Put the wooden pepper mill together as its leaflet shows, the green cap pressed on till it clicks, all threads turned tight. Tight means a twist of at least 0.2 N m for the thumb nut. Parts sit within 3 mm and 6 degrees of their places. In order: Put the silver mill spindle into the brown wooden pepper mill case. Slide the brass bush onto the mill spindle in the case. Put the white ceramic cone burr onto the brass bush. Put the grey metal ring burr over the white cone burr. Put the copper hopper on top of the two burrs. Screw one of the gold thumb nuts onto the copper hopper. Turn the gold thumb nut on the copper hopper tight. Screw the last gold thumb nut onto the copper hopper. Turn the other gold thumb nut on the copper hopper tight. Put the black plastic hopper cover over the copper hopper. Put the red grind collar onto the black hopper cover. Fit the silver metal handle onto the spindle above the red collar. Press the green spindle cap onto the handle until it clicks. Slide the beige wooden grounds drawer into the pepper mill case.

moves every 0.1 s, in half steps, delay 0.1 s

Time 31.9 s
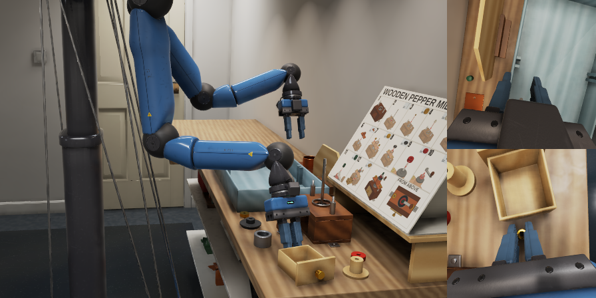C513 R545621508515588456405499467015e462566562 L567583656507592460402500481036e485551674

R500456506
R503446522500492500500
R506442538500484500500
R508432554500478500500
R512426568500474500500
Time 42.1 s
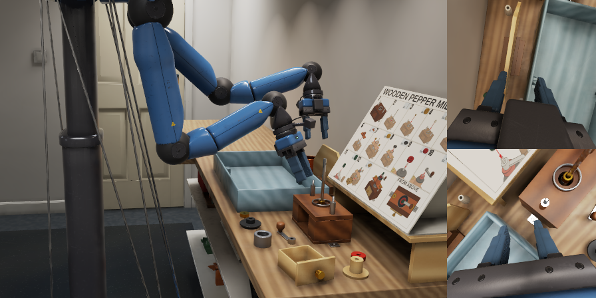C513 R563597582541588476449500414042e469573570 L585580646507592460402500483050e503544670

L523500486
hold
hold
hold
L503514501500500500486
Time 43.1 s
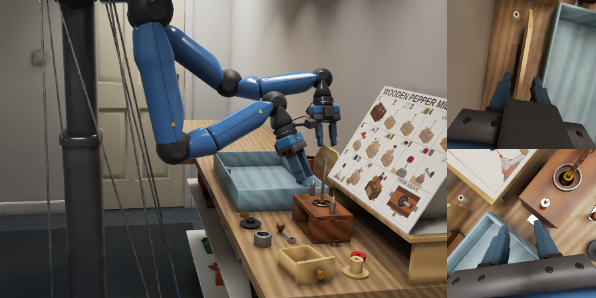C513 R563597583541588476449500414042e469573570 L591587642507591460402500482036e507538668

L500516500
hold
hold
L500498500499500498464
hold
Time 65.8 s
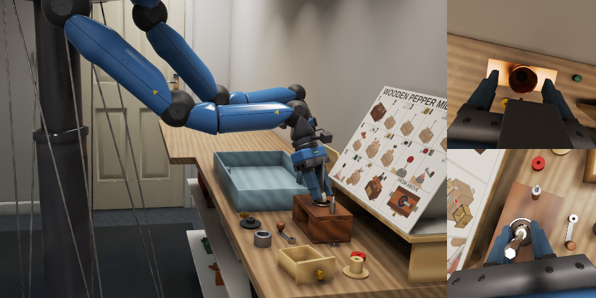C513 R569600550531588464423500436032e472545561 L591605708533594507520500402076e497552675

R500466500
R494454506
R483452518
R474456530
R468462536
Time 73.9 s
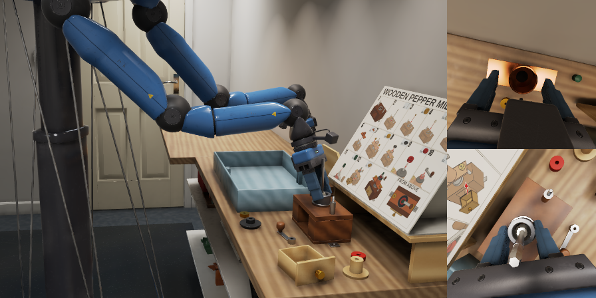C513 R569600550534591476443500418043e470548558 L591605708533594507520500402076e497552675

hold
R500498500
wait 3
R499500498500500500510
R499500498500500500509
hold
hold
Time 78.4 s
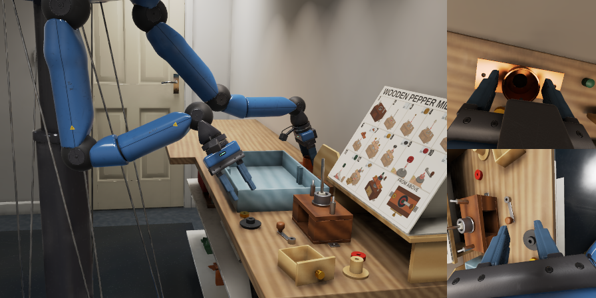C513 R518597542553581476416547474042e411574553 L592617706533594507520500402076e498552675

hold
L497498499500500500460
L500500500500500500460
L500500500500500500460
hold
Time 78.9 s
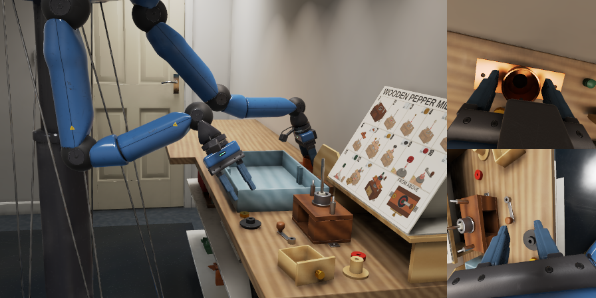C513 R517597542553581476416547474042e411574553 L592617706534594507520500402075e498552675

L500500500500500500460
L500500500500500500460
L500500500500500500490
L500500500500500500490
L500500500500500500490
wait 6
L502500499
hold
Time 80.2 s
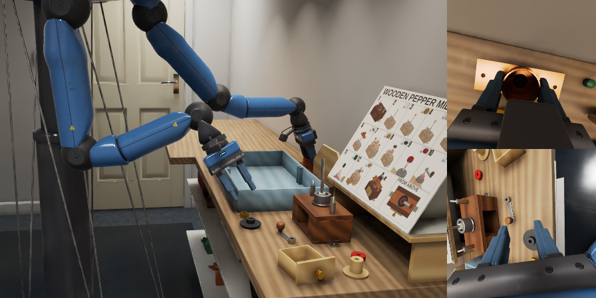C513 R517597542553581476416547474042e411574553 L592617706533594507520500402059e498552675

hold
hold
L499478498
L496452493
L487434479
L475424462
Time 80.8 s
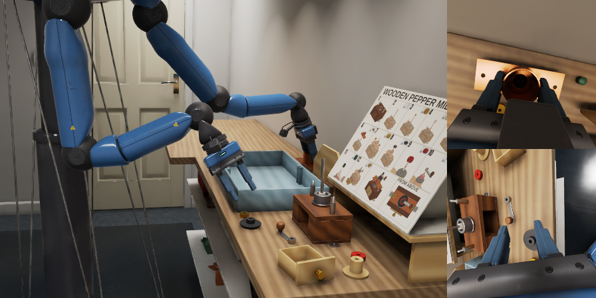C513 R518597542553581476416547474042e411574553 L592611705533594507521500402059e497553674

L468414449
L463410441
L463412432
L465416427
L469424420
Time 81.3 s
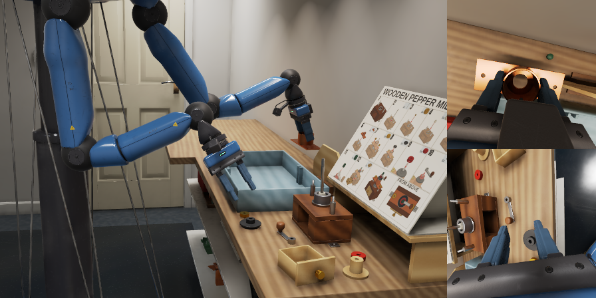C513 R517597542553581476416547474042e411574553 L582588689534594507520500402059e490559667

L472432410
L478442402
L483454394500502500500
L488464388
L493472386
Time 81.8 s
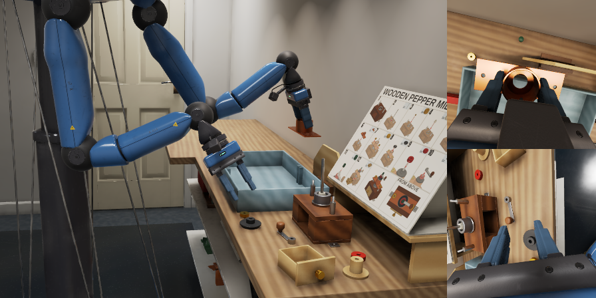C513 R518597542553581476416547474042e411574553 L576572663534594507520500402059e489561657

L495476386499500498500
L495478386498502494500
L497478385498502494500
L497478385499500496500
L495478386497500497500
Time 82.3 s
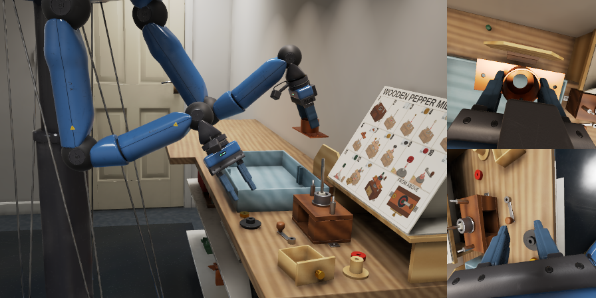C513 R518597542553581476416547474042e411574553 L575567631536593507519499402059e490559644

L496478387496502495500
L496478387
L493478386497502497500
L493478386498502501500
L494478388502500506500
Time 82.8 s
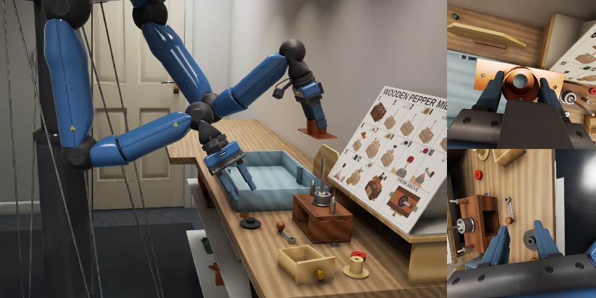C513 R518597542553581476416547474042e411574553 L574561599539592504519497402059e492554629

L492480387503500508500
L490486387502502506500
L488496388
L486504391
L485510404498502501500
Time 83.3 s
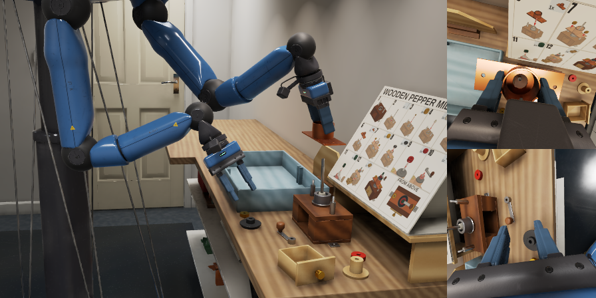C513 R518597542553581476416547474042e411574553 L571559568534594506518500402059e496542611

L486514420
L492520444
L497528465500500500500
L499542485
L501556497
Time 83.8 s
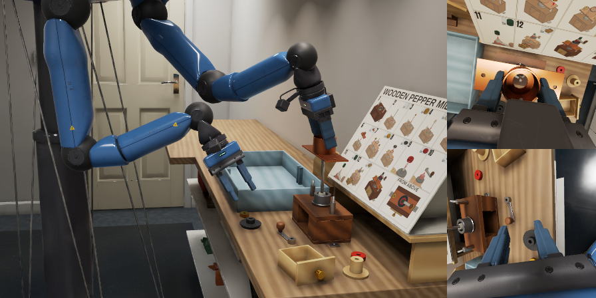C513 R518597542553581476416547474042e411574553 L569566551534594506518500402059e495534601

L503568503
L505570503
L503562501
L502548499
L500526500
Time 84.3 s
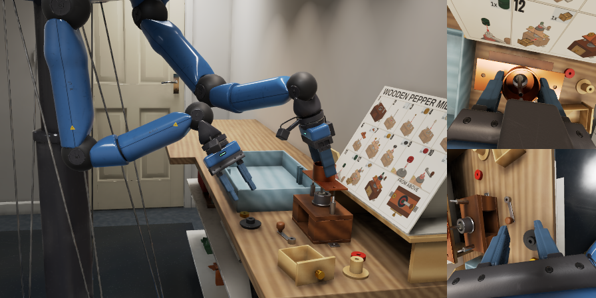C513 R518597542553581476416547474042e411574553 L570584551534594506518500402059e494537603

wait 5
L498496501
hold
hold
hold
L498500501
L498504501
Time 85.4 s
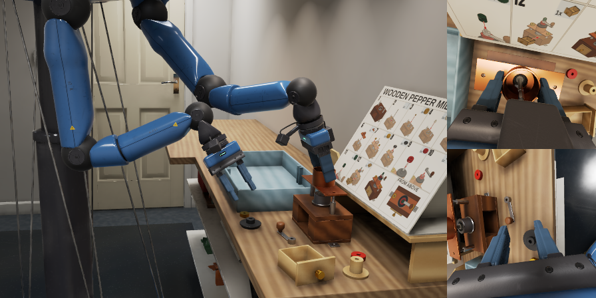C513 R518597542553581476416547474042e411574553 L570586551534594506518500402059e493538603

L497506499
L497506499
L498508501
L498508501
L500508500
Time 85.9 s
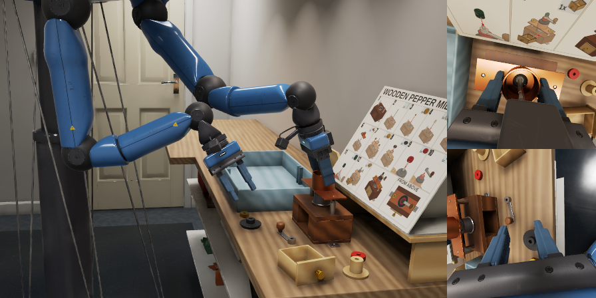C513 R518597542553581476416547474042e411574553 L570589551534594506518500402059e493538603

L500508500
L500508500
L498508501
L498506501
L498504501
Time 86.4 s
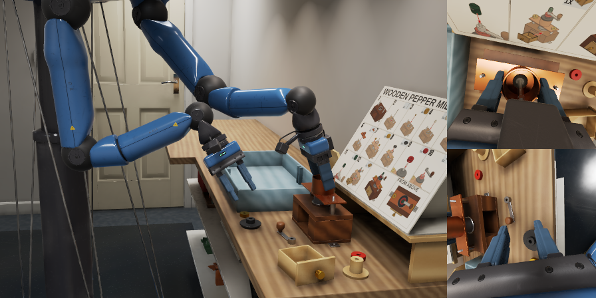C513 R518597542553581476416547474042e411574553 L570591551534594506518500402059e493538603

L498498501
hold
hold
hold
hold
hold
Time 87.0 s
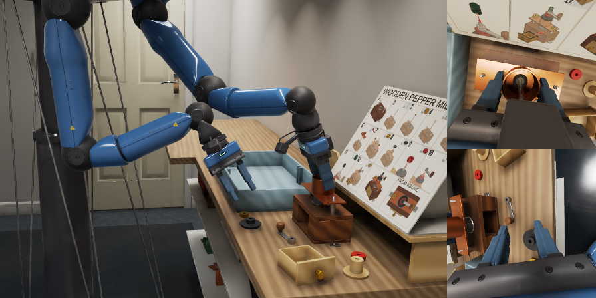C513 R518597542553581476416547474042e411574553 L570591551534594506518500402059e493538603

L500498500500500500510
hold
hold
hold
L500488500
L500466500
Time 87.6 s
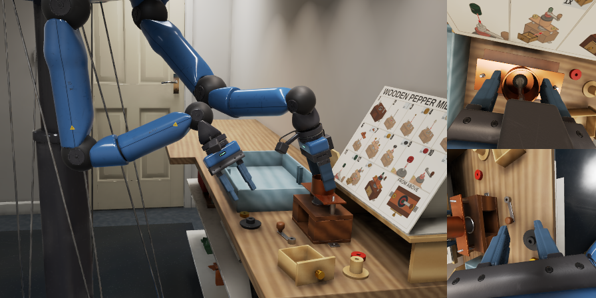C513 R517597542553581476416547474042e411574553 L570591551534594506518500402069e493538603

L492452501
L478450497
L465456497
L459462497
L460476505500496500481
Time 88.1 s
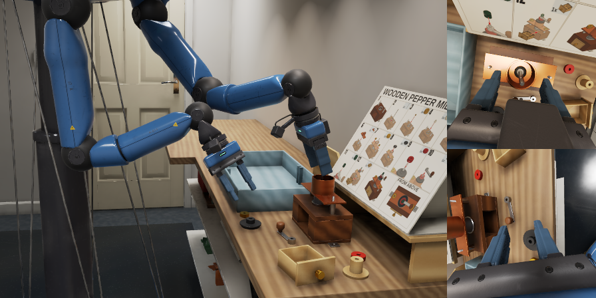C513 R518597542553581476416547474042e411574553 L566580550534594506518500402069e491540603

L467490520498486501500
L470504544496472501500
L467516570494458500500
L465522592492454501500
L470522605492456501500
